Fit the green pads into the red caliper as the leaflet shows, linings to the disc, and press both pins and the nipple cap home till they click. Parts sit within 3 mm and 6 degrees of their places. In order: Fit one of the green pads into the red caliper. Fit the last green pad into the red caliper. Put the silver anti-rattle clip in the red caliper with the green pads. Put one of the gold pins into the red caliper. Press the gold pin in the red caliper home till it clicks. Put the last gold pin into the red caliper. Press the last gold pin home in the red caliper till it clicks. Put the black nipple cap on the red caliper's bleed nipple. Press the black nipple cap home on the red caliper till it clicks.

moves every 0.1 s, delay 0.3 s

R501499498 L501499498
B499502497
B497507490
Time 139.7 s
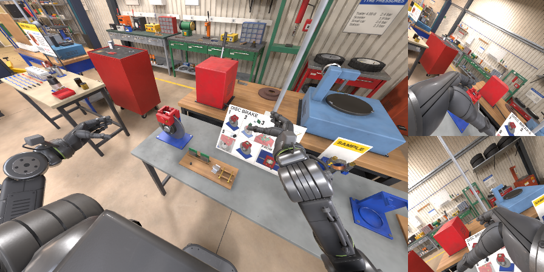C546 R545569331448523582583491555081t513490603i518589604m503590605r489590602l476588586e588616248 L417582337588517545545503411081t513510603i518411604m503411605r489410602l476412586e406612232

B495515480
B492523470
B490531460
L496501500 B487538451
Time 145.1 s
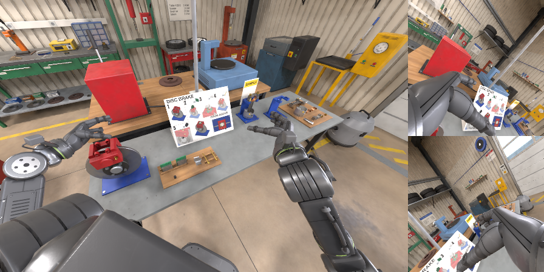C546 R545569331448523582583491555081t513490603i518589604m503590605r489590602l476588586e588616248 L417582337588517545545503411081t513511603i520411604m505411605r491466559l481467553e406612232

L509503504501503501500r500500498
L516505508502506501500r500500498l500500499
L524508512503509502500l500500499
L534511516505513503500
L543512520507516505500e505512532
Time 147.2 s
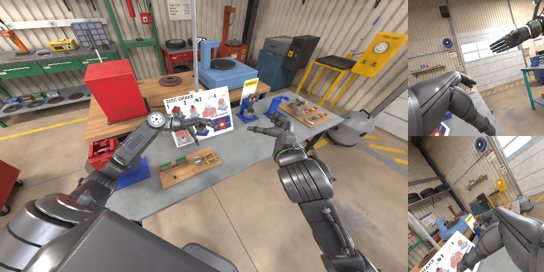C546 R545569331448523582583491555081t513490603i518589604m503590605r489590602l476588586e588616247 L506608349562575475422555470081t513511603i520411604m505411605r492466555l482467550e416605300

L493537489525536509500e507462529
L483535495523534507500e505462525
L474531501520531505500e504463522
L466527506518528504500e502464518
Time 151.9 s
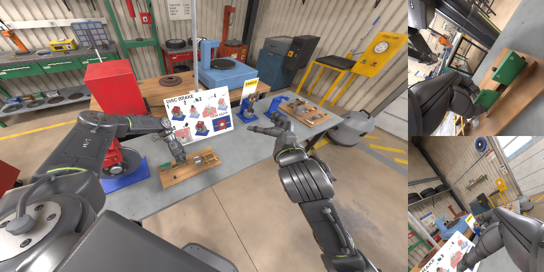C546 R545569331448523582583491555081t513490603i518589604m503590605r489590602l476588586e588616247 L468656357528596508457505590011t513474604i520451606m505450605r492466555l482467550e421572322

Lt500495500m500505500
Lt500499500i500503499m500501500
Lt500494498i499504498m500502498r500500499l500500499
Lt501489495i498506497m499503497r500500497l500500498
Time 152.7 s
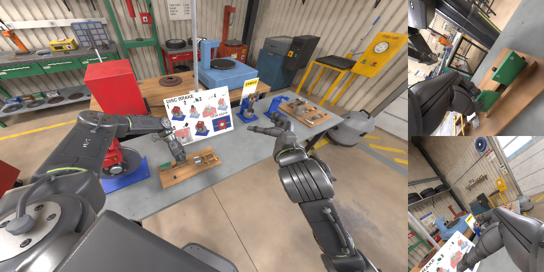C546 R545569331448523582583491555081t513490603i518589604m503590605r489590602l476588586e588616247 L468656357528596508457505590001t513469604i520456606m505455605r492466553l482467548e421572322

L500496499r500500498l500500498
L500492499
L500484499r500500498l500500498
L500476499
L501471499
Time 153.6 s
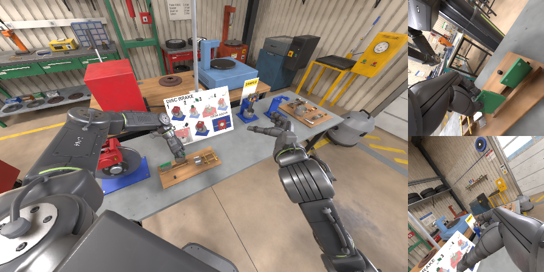C546 R545569331448523582583491555081t513490603i518589604m503590605r489590602l476588586e588616247 L468647357528596508457505590001t513469604i521457605m505455605r492466549l482466544e418567321

Lt502488496r499499499
hold
hold
L501496497500497500500
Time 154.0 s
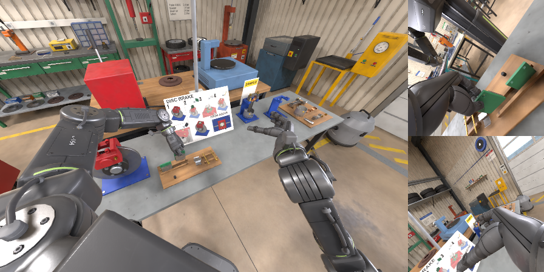C546 R545569331448523582583491555081t513490603i518589604m503590605r489590602l476588586e588616247 L468644357528596508457505590000t513469604i521457605m505455605r492465547l482465543e417566320

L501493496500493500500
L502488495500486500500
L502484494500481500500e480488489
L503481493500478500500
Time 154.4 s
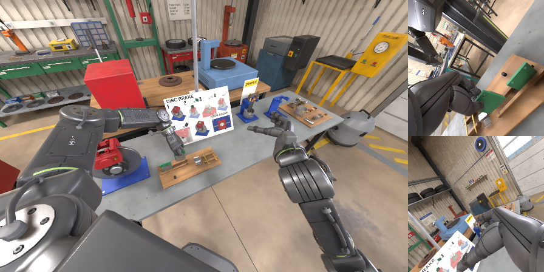C546 R545569331448523582583491555081t513490603i518589604m503590605r489590602l476588586e588616247 L468644356528596509454505589001t513469604i521457605m505455605r491465547l482465543e415565320

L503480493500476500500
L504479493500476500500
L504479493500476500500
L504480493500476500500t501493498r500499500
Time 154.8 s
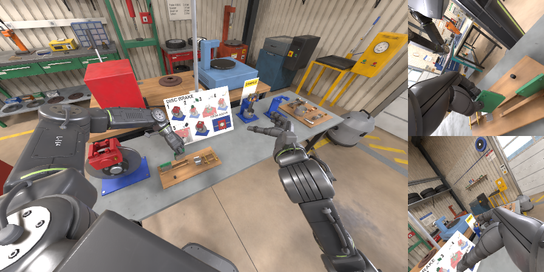C546 R545569331448523582583491555081t513490603i518589604m503590605r489590602l476588586e588616247 L469639355524596515434505575000t513469604i521457605m505455605r491465547l482465543e408561315

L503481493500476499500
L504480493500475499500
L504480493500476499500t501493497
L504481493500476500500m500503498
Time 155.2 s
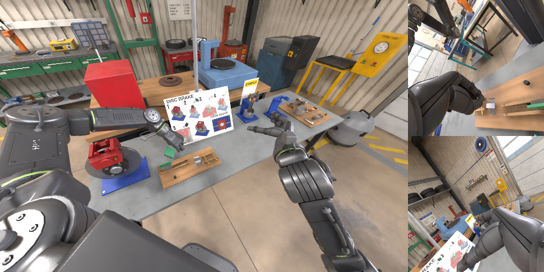C546 R545569331448523582583491555081t513490603i518589604m503590605r489590602l476588586e588616247 L470632353518596522415504553000t513464603i520459605m505458604r491464547l482465543e400558308

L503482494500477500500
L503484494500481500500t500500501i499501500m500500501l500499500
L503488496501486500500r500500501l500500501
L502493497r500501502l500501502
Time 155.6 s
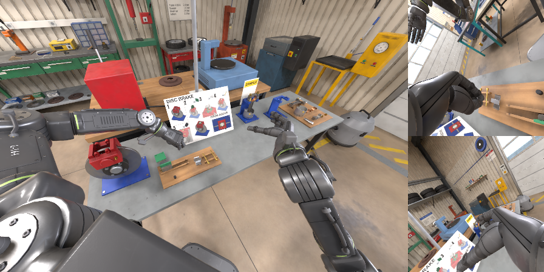C546 R545569331448523582583491555081t513490603i518589604m503590605r489590602l476588586e588616247 L471626352511596526404504527000t513464603i520459605m505459603r491464547l482465543e394557302

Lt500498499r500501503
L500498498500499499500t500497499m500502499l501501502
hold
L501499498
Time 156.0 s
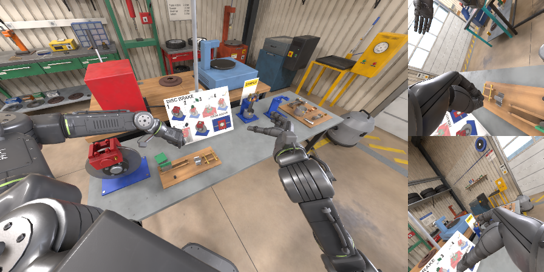C546 R545569331448523582583491555081t513490603i518589604m503590605r489590602l476588586e588616247 L471623351508596528401504515000t513466604i520458605m505458605r492465549l482466544e392556299

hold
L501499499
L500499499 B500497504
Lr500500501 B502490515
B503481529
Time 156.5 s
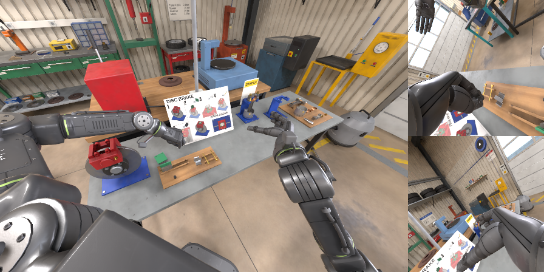C546 R545569331448523582583491555081t513490603i518589604m503590605r489590602l476588586e588616247 L471623351509596528401505514000t513465604i520458605m505458605r492465550l482466546e392556299

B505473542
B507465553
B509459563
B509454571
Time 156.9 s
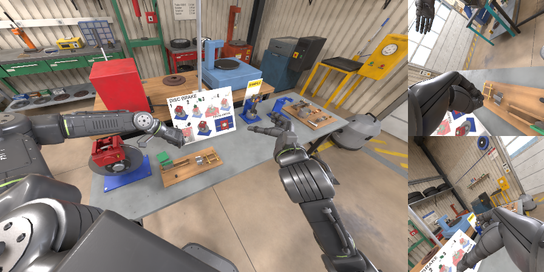C546 R545569331448523582583491555081t513490603i518589604m503590605r489590602l476588586e591616248 L472623351509596528401505514000t513465604i520458605m505458605r492465551l482466546e393556296

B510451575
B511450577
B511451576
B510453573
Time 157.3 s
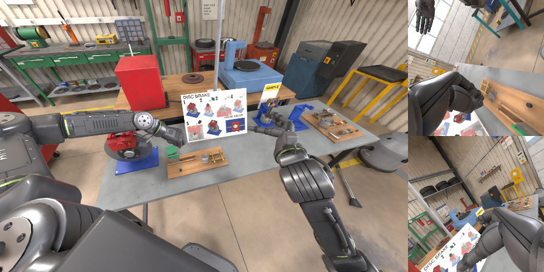C546 R545569331448523582583491555081t513490603i518589604m503590605r489590602l476588586e590616249 L471623351509596528401505515000t513465604i520458605m505458605r492465551l482466546e393556296

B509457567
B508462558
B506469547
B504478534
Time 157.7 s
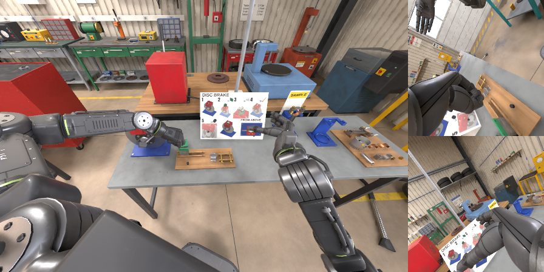C546 R545569331448523582583491555081t513490603i518589604m503590605r489590602l476588586e589616249 L471623351509596528401505514000t513465604i520458605m505458605r492465551l482466546e392556297

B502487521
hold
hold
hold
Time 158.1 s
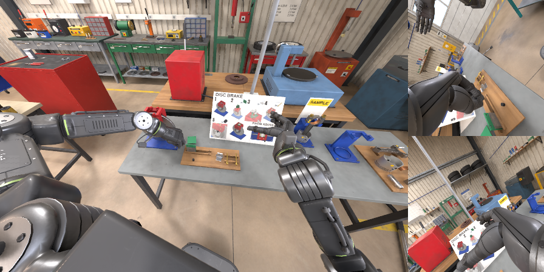C546 R544569331448523582583491555081t513490603i518589604m503590605r489590602l476588586e587616248 L471622351509596528401505514000t513465604i520458605m505458605r492465551l482466546e391556299

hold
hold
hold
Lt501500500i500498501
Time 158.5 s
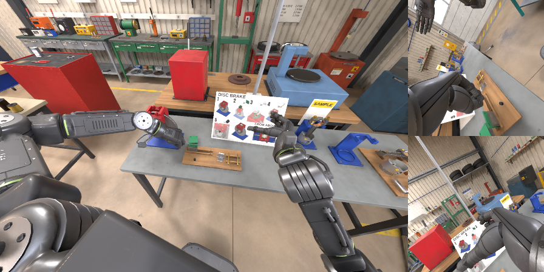C546 R545569331448523582583491555081t513490603i518589604m503590605r489590602l476588586e588616247 L471623351509596528401505514000t513465604i520458605m505458605r492465551l482466546e392556299

Lt500511502i502485503m499507491
Lt500526503i500469503m498511477r500500501l500500501
Lt499533501i495461499m499507466r500500502l500500503
Lt500533498i492467496m501500470l500501503
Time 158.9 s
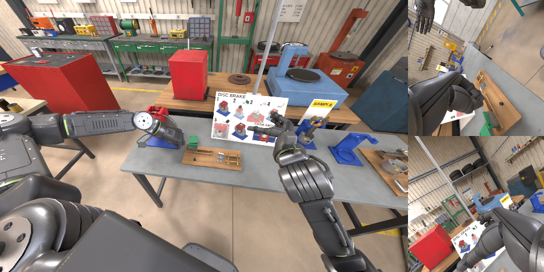C546 R545569331448523582583491555081t513490603i518589604m503590605r489590602l476588586e588616247 L471623351509596528401505515000t513466604i520457606m505458604r492465551l482466546e392556299

Lt500523496r500500502l500501503
Lt500514497
Li499497499m500498497r500500501
hold
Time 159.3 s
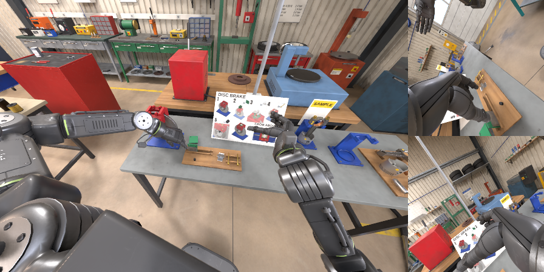C546 R545569331448523582583491555081t513490603i518589604m503590605r489590602l476588586e588616247 L471623351509596528401505514047t513501606i515416606m504467568r492465553l482467548e392556299

Lm500498498r500501501
Lt500499500i499501500r500501502
L502501502501500500500t500494501i499507501r500501501
L503504507502499500500t500491501i500511501
L507510517504498500500t500492501i500507501
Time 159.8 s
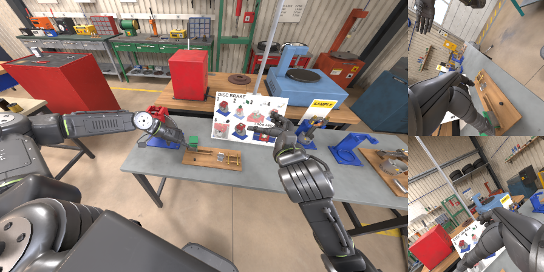C546 R545569331448523582583491555081t513490603i518589604m503590605r489590602l476588586e588616247 L471623351509596528401505514060t512510603i513412604m505463563r492466555l482467550e392556299

L510517528506498500500t500494500i500504500
L515523539508497500500t500494501i500505501m500500499
L517528547510496501500t500499500i500501500m500501500
L518531551511495501500t500499500m500501500
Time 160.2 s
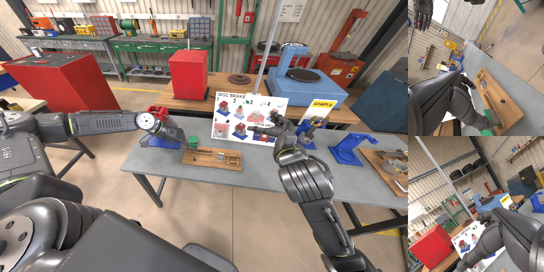C546 R545569331448523582583491555081t513490603i518589604m503590605r489590602l476588586e588616247 L473626357509595532401505513046t513501604i513421605m505463563r492466555l482467550e395557303

L518532553513495501500e539517531
L517534553514495500500e539524527
L515534553515494500500m500499500
L512536553516493501500
